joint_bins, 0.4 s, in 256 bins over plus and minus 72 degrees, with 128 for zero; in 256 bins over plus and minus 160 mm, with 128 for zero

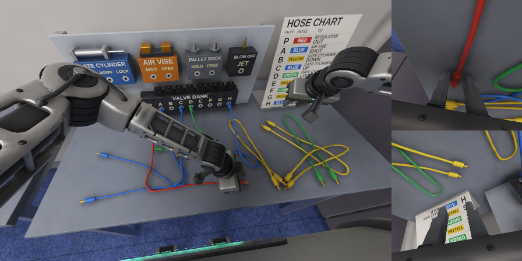R joints 110 79 -120 120 59 -66 69, 449 -379 178, 47 -17 -87, 34 94 0, 30. L joints 83 -7 -124 96 66 -28 20, 266 -174 16, -7 -51 -86, 99 -14 0, 24. Torso joints 466. Base. Head -7 52. Camera 115 -9 512, 61 -8 -79, -12 -99 0

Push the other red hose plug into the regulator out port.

128 128 128 128 128 128 128 70 129 128 129 129 129 128 128 0 128 128 128 128 128 128
